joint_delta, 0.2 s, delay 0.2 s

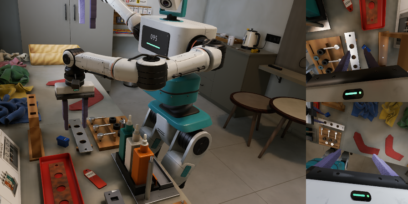R joints 148 57 -106 106 130 -113 53, 330 -282 1194, 0 0 -100, 0 -100 0, 128. L joints 86 16 -92 83 -94 87 -30, 489 41 868, 0 0 -100, 99 -12 0, 53. Torso joints 345. Base. Camera 745 886 1362, -53 -75 -40, -84 54 10

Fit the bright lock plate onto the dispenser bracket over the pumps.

L475438485506477481571500 B500500500
